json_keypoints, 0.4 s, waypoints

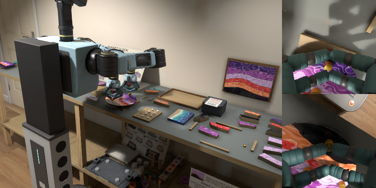R 349 -20 57, -2 2 -100, -51 86 3, 4, tips 19 -10 109, 19 11 109, -19 6 108, -19 -6 108. L 518 -23 53, 0 0 -100, 35 -94 0, 0, tips 19 7 109, 19 -6 109, -19 -6 109, -19 6 109. Base. Camera -676 -919 649, 77 52 -38, 57 -82 4
{"right": {"points": [352.4, -22.8, 176.8, 355.6, -30.9, 56.4, 343.2, -9.9, 57.2], "thumb": [18.6, -9.9, 108.7], "index": [18.6, 10.7, 109.1], "middle": [-18.6, 6.1, 107.8], "ring": [-18.6, -5.6, 108.1]}, "left": {"points": [517.9, -22.7, 172.6, 521.2, -31.9, 52.6, 514.1, -13.2, 52.6], "thumb": [18.6, 7.4, 108.7], "index": [18.6, -5.8, 108.8], "middle": [-18.6, -6.2, 108.8], "ring": [-18.6, 6.4, 108.9]}, "base": [0.0, 0.0, 0.000]}

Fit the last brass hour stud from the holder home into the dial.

{"right": {"points": [353.6, -24.0, 166.5, 354.2, -29.1, 46.2, 344.1, -11.9, 47.1], "thumb": [18.6, -6.1, 106.2], "index": [18.6, 4.2, 105.0], "middle": [-18.6, 1.5, 104.9], "ring": [-18.6, -1.5, 105.2]}, "left": {"points": [517.9, -22.7, 169.5, 521.2, -31.9, 49.5, 514.1, -13.1, 49.5], "thumb": [18.5, 6.7, 107.6], "index": [18.6, -4.1, 107.7], "middle": [-18.6, -3.6, 107.5], "ring": [-18.6, 4.2, 107.5]}, "base": [0.0, -0.1, 0.000]}
